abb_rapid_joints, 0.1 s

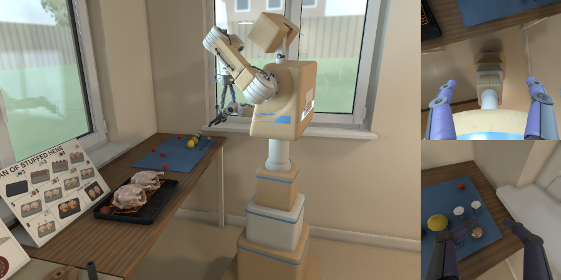R joints 19 19 -4 84 -3 -54 116, 583 -423 125, 74 -22 -64, -29 -96 0, 43, tips 0 -30 146, 0 30 147. L joints 131 -12 -94 89 -77 39 -76, 283 -22 373, 0 0 -100, 0 -100 0, 126, tips 0 75 146, 0 -74 147. Torso joints 587. Base. Camera -309 1305 659, 45 -84 -32, -89 -46 -3
T_ROB_R: MoveAbsJ [19.3,19.1,-4.4,84.0,-2.9,-54.2,116.4], vmax, fine, tool0;
T_ROB_R: g_MoveTo 42.9;
T_ROB_R: Set_thumb [0.0,-29.8,146.1];
T_ROB_R: Set_index [0.0,29.7,147.0];
T_ROB_L: MoveAbsJ [130.8,-12.1,-93.6,88.9,-77.1,39.4,-75.6], vmax, fine, tool0;
T_ROB_L: g_MoveTo 126.1;
T_ROB_L: Set_thumb [0.0,74.6,146.0];
T_ROB_L: Set_index [0.0,-74.0,146.6];
Set_torso [587.5];
Set_base [0.0,0.0,0.0];

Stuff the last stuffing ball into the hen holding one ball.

T_ROB_R: MoveAbsJ [20.2,17.8,-8.4,82.1,1.2,-53.2,115.4], vmax, fine, tool0;
T_ROB_R: g_MoveTo 42.8;
T_ROB_R: Set_thumb [0.0,-29.9,146.1];
T_ROB_R: Set_index [0.0,29.9,146.9];
T_ROB_L: MoveAbsJ [130.7,-12.0,-93.5,89.1,-77.1,39.4,-75.6], vmax, fine, tool0;
Set_base [0.0,0.1,0.0];
